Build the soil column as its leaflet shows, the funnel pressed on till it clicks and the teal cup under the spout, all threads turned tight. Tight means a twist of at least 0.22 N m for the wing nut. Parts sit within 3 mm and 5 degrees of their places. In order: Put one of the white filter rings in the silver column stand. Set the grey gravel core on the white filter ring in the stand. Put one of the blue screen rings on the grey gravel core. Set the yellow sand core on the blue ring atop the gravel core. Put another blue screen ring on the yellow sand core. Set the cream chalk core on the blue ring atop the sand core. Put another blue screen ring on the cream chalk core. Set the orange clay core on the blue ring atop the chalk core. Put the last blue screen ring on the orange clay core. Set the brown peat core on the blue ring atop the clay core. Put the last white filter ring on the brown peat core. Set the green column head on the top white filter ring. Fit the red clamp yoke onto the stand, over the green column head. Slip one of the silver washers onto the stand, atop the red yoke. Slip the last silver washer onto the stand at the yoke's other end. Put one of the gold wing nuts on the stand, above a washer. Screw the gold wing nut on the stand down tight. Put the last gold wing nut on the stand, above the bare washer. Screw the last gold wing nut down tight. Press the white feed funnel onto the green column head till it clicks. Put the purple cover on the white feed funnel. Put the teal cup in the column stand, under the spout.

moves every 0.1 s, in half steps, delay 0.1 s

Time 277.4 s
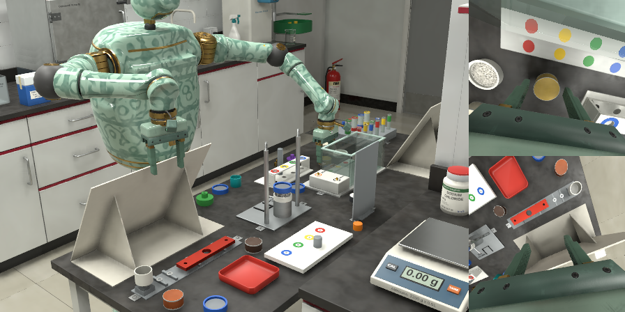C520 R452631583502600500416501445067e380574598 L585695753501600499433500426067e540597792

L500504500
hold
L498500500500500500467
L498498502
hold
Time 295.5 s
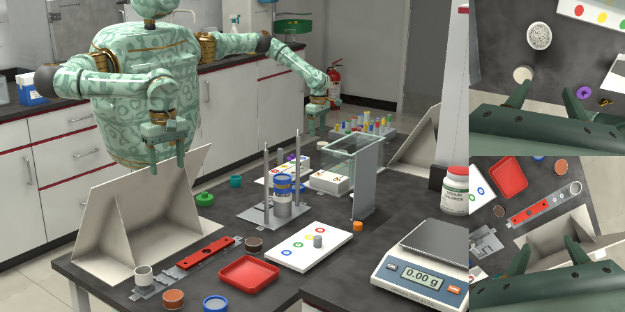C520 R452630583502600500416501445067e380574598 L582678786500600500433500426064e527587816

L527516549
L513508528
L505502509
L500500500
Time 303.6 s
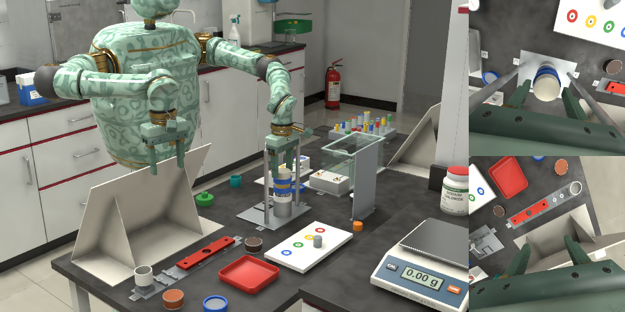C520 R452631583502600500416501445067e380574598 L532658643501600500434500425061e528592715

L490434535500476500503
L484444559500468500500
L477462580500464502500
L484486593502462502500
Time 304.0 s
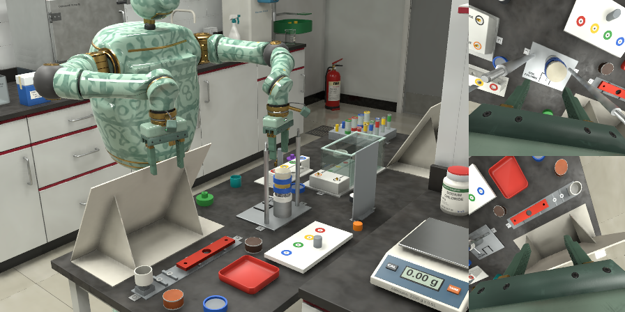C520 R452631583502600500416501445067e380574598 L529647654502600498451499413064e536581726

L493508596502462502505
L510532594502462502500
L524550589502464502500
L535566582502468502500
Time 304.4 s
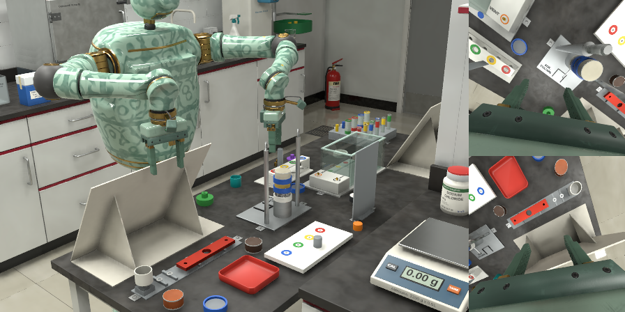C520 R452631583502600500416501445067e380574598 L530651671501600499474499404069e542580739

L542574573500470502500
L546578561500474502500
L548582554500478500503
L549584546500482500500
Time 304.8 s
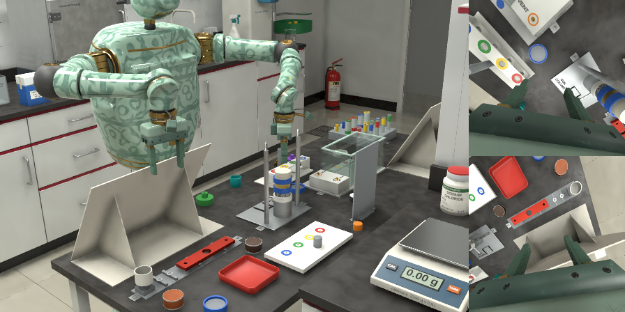C520 R452630583502600500416501445067e380574598 L539667686500600499494499400070e545587753

L546580537500484500500
L537564526500488500500
L527544515
L513522506500498498500
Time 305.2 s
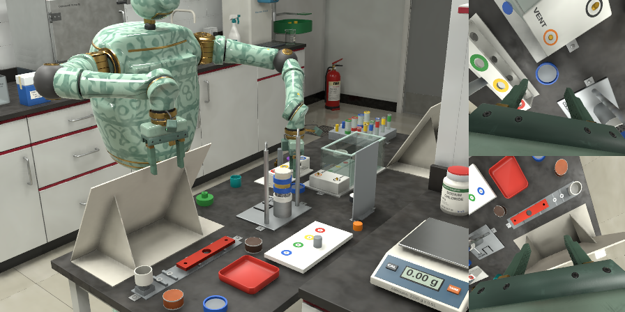C520 R452630583502600500416501445067e380574598 L548683693500600500505500400072e545596758

hold
L500498500
hold
hold
hold
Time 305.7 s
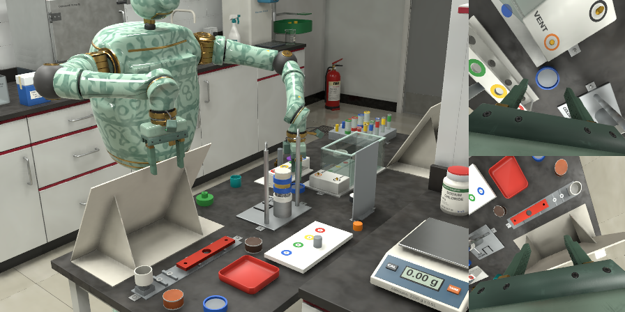C520 R452631583502600500416501445067e380574598 L549684693501600500505500400072e545598758

L502516500
L502536500
L502546500
L502546500
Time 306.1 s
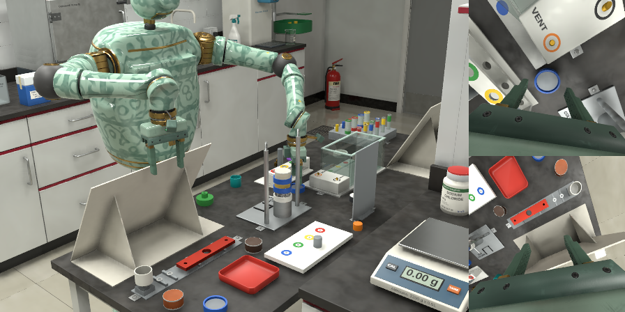C520 R452631583502600500416501445067e380574598 L550691693501600500505500400072e544601757

L502538500
L498528500
L498514500
hold
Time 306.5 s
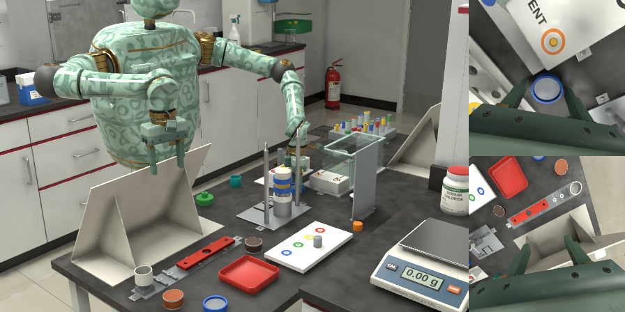C520 R452631583502600500416501445067e380574598 L550697693501600500505500400072e543605755

hold
L500498500500500500470
hold
hold
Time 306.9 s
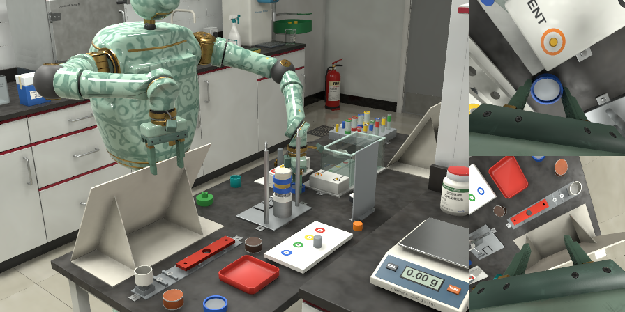C520 R452631583502600500416501445067e380574598 L550697693501600500505500400057e542605755

hold
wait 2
L498482502
L496462500
L487442491500510500500
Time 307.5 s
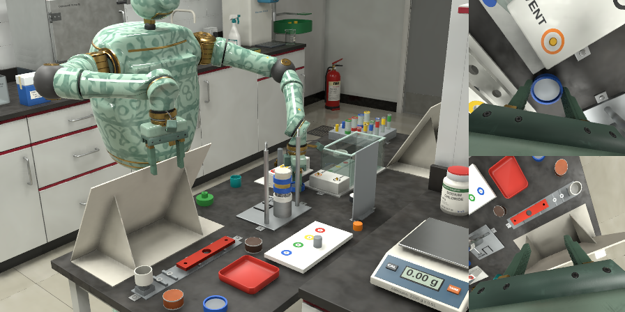C520 R452631583502600500416501445067e380574598 L550693693501600500505500400057e543603756

L472432481500520500500e508460497
L459422473500526500500e509454489
L451414466500528500500
L448412462502530502500
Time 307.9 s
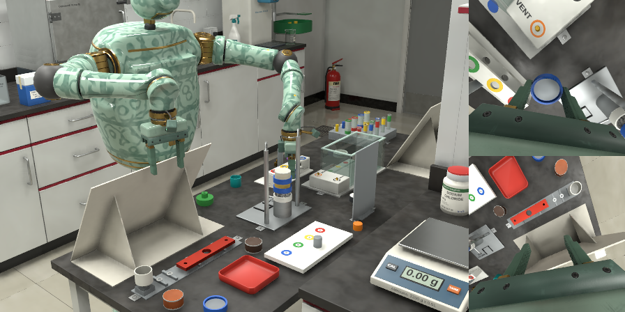C520 R452631583502600500416501445067e380574598 L543680688501600499490499400057e545596755

L446412458502530502500
L449418452502532500500
L452422442500534500500
L457432433500536500500
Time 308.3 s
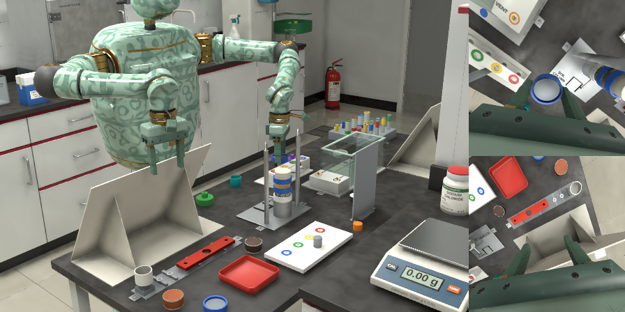C520 R452630583502600500416501445067e380574598 L532662678501600499468500405057e545587749

L464444424500536500500
L475458413500536500500
L489470402500536500500
L509488402500530500500
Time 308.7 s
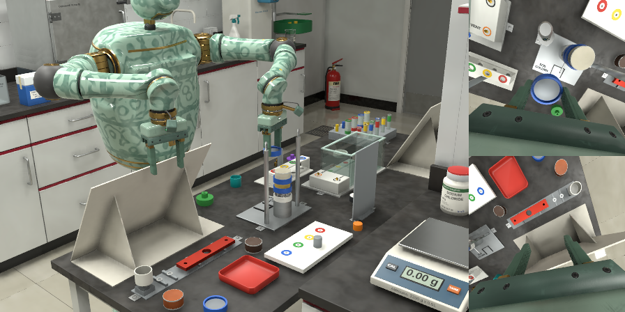C520 R452631583502600500416501445067e380574598 L526651661500600500444500417057e540582734

L526504408498522500500
L532512431
L529514457
L516508480498500498500
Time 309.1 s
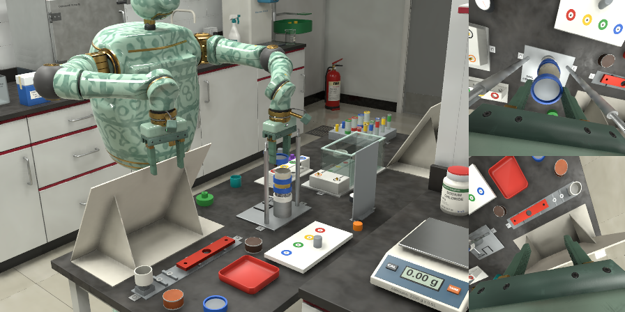C520 R452631583502600500416501445067e380574598 L531651644500600500433500426057e530586717

L507504495
hold
hold
hold
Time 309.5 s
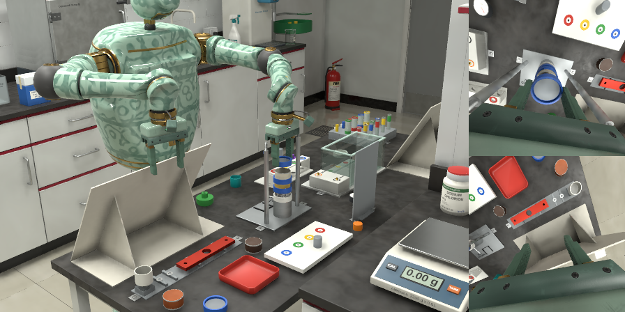C520 R452631583502600500416501445067e380574598 L532652642500600500433500426057e528587714

hold
L500512502
L500524502498500502500
L500526502
L500520500
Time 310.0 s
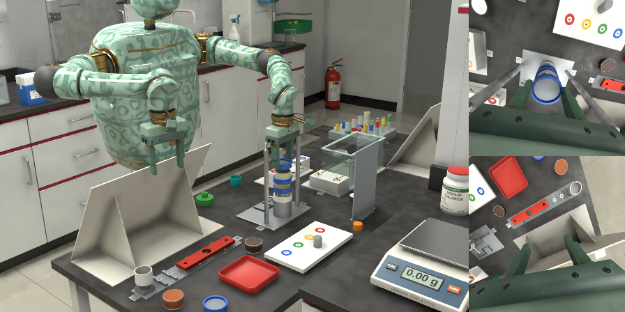C520 R452631583502600500416501445067e380574598 L532655643500600499433499426057e528589715

L500516500
L498514500
hold
L500502502
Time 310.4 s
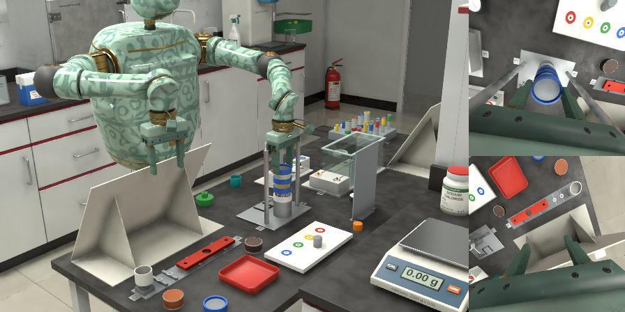C520 R452631583502600500416501445067e380574598 L532659642500600499433499426057e528592714

hold
hold
L500500500500500500513
hold
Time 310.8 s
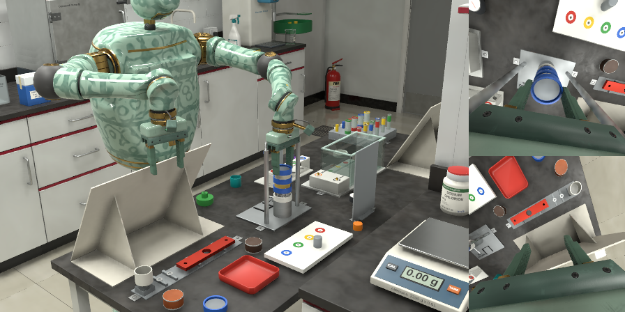C520 R452631583502600500416501445067e380574598 L532659643500600499433499426057e528592714

hold
L498500502
hold
hold
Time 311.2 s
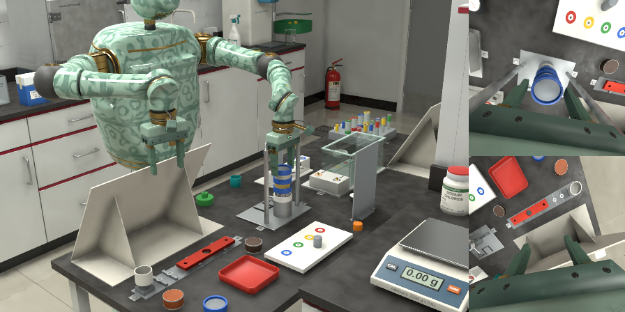C520 R452631583502600500416501445067e380574598 L532660643500600499433499426070e528592715

hold
L500478502
L498456504
L486440519
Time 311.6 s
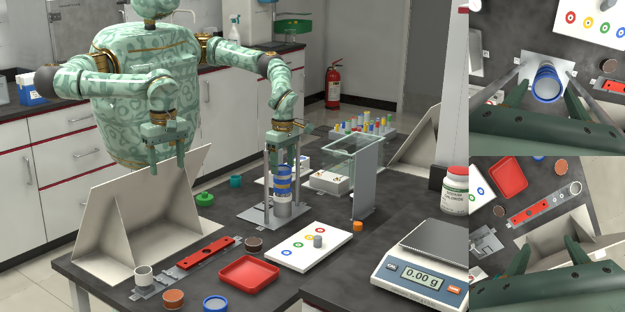C520 R452631583502600500416501445067e380574598 L532657643500600499433499426070e528591715

L476436540
L473440559502500500500
L478450576502500500503
L494470592
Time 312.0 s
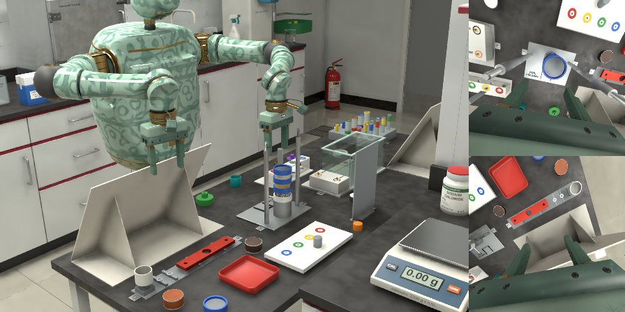C520 R452631583502600500416501445067e380574598 L528644652500600499433499426070e534582722

L513488604502500500500
L528504608
L539514607
L545526602
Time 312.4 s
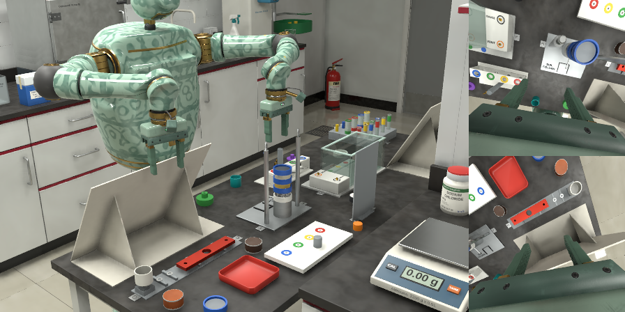C520 R452631583502600500416501445067e380574598 L532643676501600498433499426073e545579748

L552532596
L556536595
L558536593502502500500
L559536589
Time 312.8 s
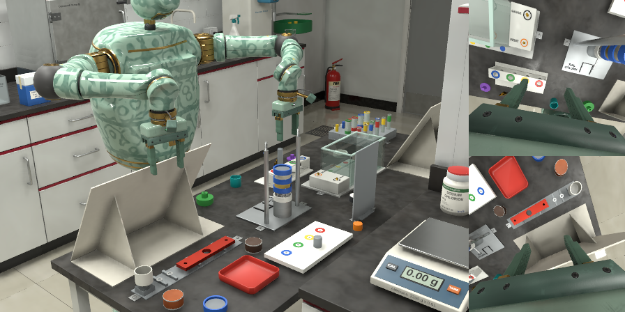C520 R452631583502600500416501445067e380574598 L543649693501600499433499426073e546583763

L559538587
L559540587
L559540587
L561538587
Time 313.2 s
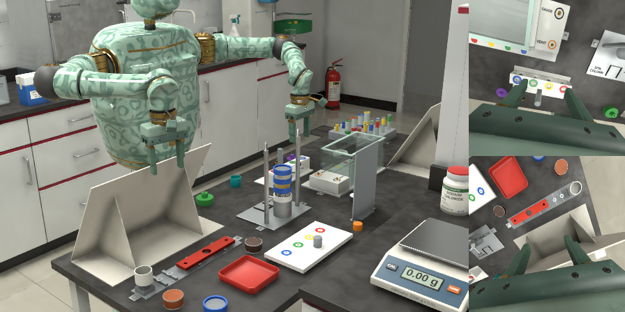C520 R452631583502600500416501445067e380574598 L555658712500600499432500426073e545587781

L561538585
L561540585
L561542585e483502540
L561540585
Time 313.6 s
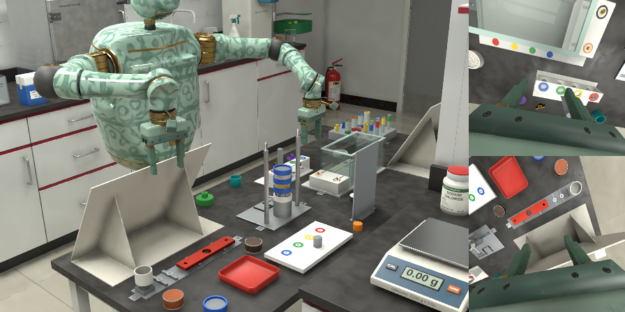C520 R452630583502600500416501445067e380574598 L570668733500600500432500426073e540590795

L563540583
L561542583
L561540583
L561540581
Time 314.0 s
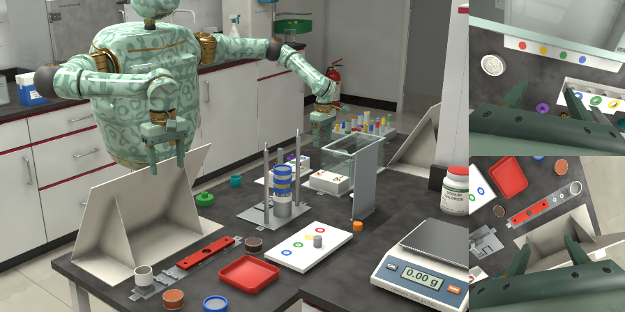C520 R452631583502600500416501445067e380574598 L584677751500600500432500427073e538592799

L558538577
L544530559
L530520541
L516508520
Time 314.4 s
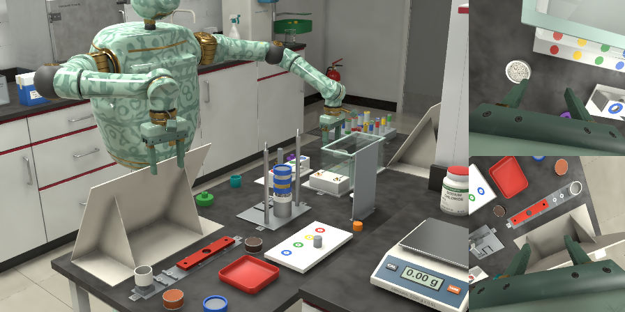C520 R452630583502600500416501445067e380574598 L593683764500600500432500426073e538595798

hold
hold
hold
B500499501
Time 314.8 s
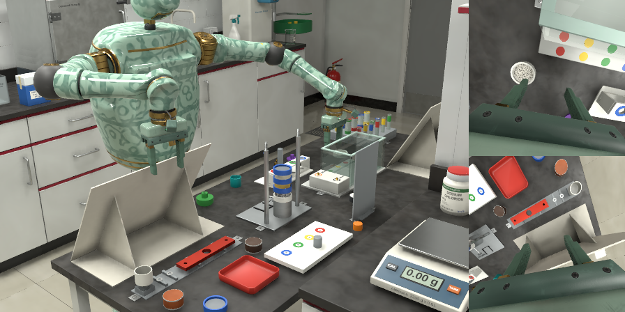C520 R452631583502600500416501445067e380574598 L594683765501600500432500426073e538595798

B500497506
L498500500 B501494517
B502490530
B502486541
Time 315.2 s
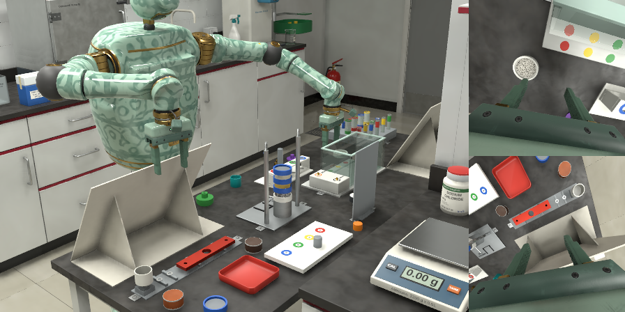C520 R458630583502600500419501441067e385574594 L591684772501600500436500423073e533595801

B502482551
B503478561
B504476569
B504474574
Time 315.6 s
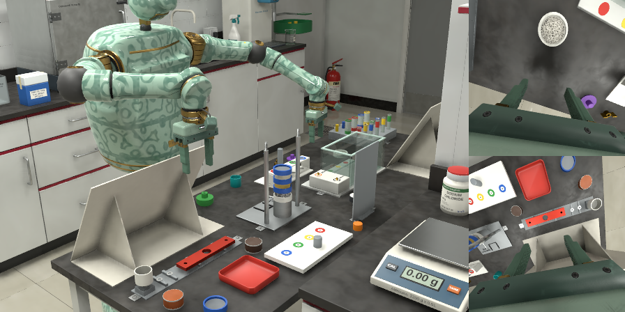C520 R478630585502600500431501428067e404574583 L576683794501600500450500413073e514595813

B505473577
B505472579
B505473578
B504474574
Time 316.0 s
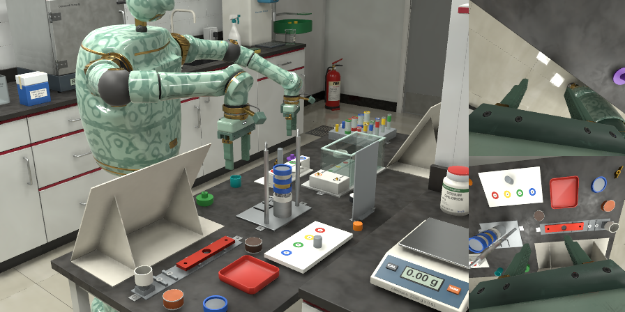C520 R504631593502600501449501414067e433574574 L551684819501600500472500404073e487595823

B504475569
B503478562
B503481553
B502485543
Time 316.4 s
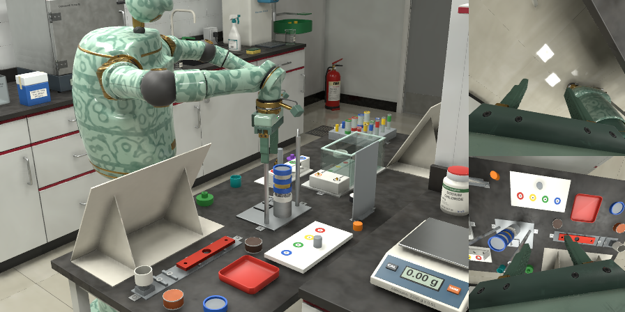C520 R523631603501600501466501406067e456574572 L528684834501600500490500401073e463595827

B501489531
B501493519
hold
hold
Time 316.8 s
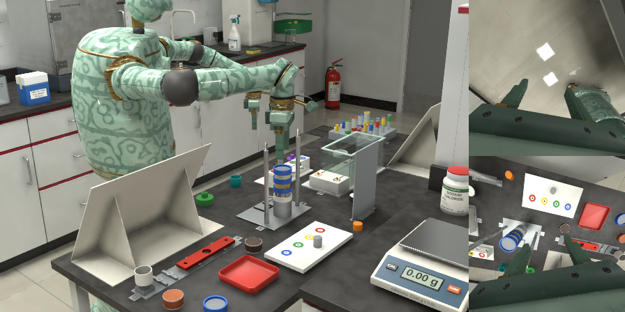C520 R529630608501600501472501404067e464574572 L519684838501600500496500400073e455595827

hold
hold
hold
hold
hold
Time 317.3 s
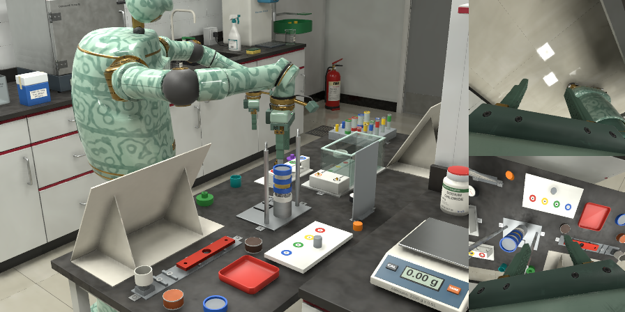C520 R529631608502600501472501404067e464574572 L519684838501600500496500400073e455595827

R484510484500502500500
R466522466500506500500
R447534448500512500500
R437542437500516500500
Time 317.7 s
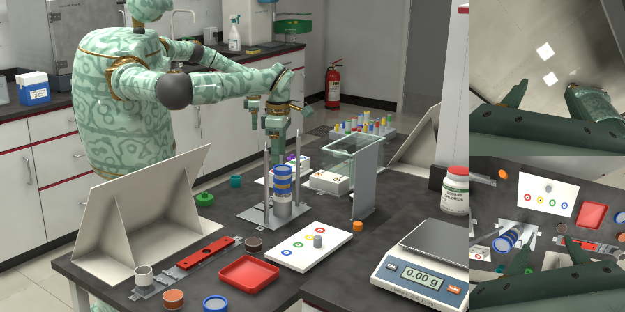C520 R523635601502600501467501405067e457576567 L519684838501600500496500400073e455595827

R431548430500516500500
R429548430502516500500
R429548430502516500500
R429546428500516502500
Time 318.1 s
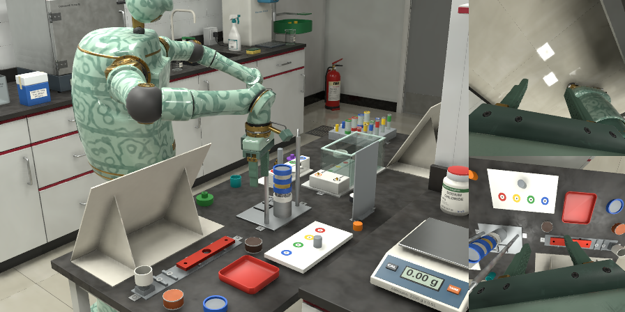C520 R508645586502600501456502410067e439582560 L519684838501600500496500400073e455596827

R429548430500516502500
R429548430500518500500
R429546430500516500500
R429546430500516500500
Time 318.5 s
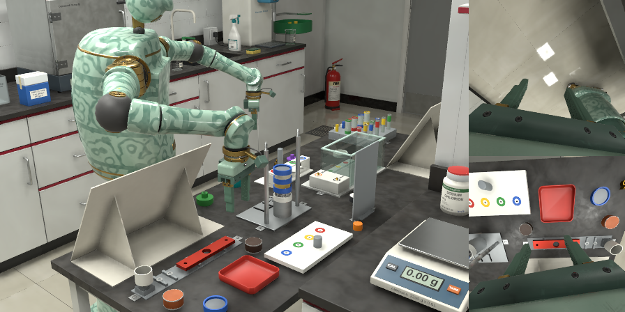C520 R493656571502600501446502416067e422585557 L519684838501600500496500400073e455595827

R429548430500514500500
R429548428500514500500
R429546428500512500500e447504504
R429546430500510500500e451508507 Le498502500
